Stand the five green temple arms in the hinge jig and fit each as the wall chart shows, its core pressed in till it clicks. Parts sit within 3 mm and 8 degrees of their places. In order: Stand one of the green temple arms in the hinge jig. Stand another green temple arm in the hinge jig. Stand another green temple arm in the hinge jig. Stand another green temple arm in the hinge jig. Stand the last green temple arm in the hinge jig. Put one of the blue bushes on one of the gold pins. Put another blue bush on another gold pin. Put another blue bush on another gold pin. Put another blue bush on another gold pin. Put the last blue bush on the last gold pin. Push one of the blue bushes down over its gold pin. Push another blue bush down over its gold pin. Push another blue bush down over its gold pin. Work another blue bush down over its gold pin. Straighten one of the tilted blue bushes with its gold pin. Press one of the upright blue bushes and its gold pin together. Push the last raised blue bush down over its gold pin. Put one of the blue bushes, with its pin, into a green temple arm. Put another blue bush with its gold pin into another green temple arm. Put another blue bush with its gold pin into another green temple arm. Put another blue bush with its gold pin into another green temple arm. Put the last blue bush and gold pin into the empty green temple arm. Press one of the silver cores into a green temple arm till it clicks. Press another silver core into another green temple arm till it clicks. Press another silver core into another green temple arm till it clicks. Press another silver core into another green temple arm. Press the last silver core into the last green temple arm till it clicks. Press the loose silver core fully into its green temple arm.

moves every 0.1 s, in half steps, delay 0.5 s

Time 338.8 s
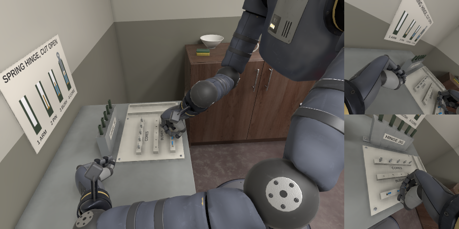C536 R497620387500600500423500563000t518542604i519553608m507543568r490541560l479540554e552594441 L455608349530534589595500468000t514461623i521452625m504451625r488449622l472447610e537567296

hold
hold
hold
hold
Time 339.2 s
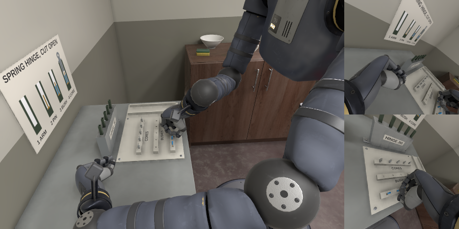C536 R497619387500600500423500563000t518542605i519553608m507543568r490541560l479540554e552594440 L455608349530534589595500468000t514461623i521452625m504451625r488449622l472447610e537567296

hold
hold
hold
hold
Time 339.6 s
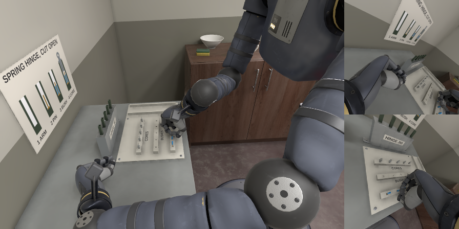C536 R497619387500600500423500563000t518542605i519553608m507543568r490541560l479540554e552594440 L455608349530534589595500468000t514461623i521452625m504451625r488449622l472447610e537567296

R500498500t499499501i500498499r500500501l500500501
Rt500496501i500502499m500500502r500500502l500500502
R500498500t499494501i499506499r500498503e506502496 Li501497500
R500498500t500502501i501498499m500500506r500499505l500499504e508502496
R500498500
Ri500495500
